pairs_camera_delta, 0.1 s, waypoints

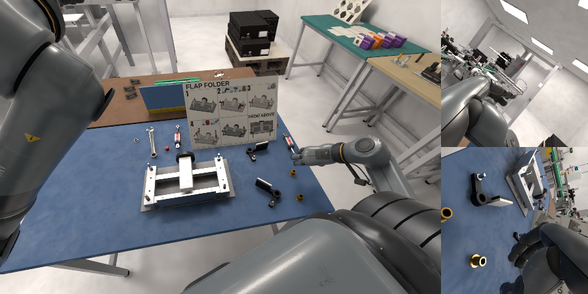R 323 54 680, 8 13 99, -100 1 8, 32, tips 17 23 124, 26 71 124, 6 71 124, -13 40 66. L -193 -259 273, 45 -58 68, 87 46 -17, 96, tips 17 13 122, 29 -106 123, 6 -107 125, -18 -107 121. Base. Head -27 50. Camera 657, 0 -64 -77

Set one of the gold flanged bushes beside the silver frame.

R: position x=+1 y=+12 z=+1 rotation rx=-2.5 ry=-0.5 rz=+4.9 thumb thumb_x=+0 thumb_y=+0 thumb_z=+0 index index_x=+0 index_y=+0 index_z=+0 middle middle_x=+0 middle_y=+0 middle_z=+0 ring ring_x=+0 ring_y=+0 ring_z=+0 | L: position x=+0 y=+0 z=+0 | base forward=+0 left=+0 turn_left=+0.0
